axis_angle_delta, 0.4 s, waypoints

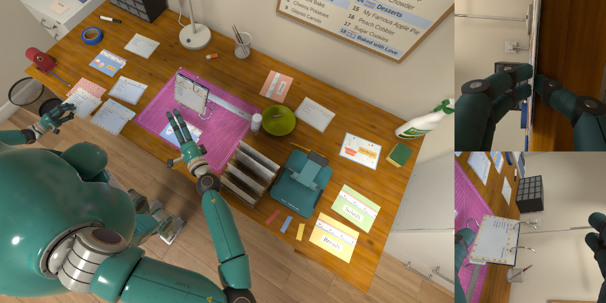R 391 -129 283, 45 88 -15, 17 8 98, 119, tips 0 -69 146, 12 68 147, -12 68 147. L 273 510 7, 96 -28 0, -1 -1 -100, 0, tips 0 9 145, 12 -4 146, -12 -4 147. Base. Camera 212 -457 948, 28 20 -94, 54 -84 -1

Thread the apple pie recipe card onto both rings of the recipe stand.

right position: 0.0 0.0 0.0; gripper: 11.9; index: 0.0 0.0 0.0; middle: 0.0 0.0 0.0
left position: -0.5 -0.3 3.1; rotation: 0.85 0.53 -0.03 0.1; gripper: 0.1; thumb: 0.0 -1.4 -0.7; index: 0.0 1.3 -0.6; middle: 0.0 1.3 -0.6
base: 0.0 0.0 0.0
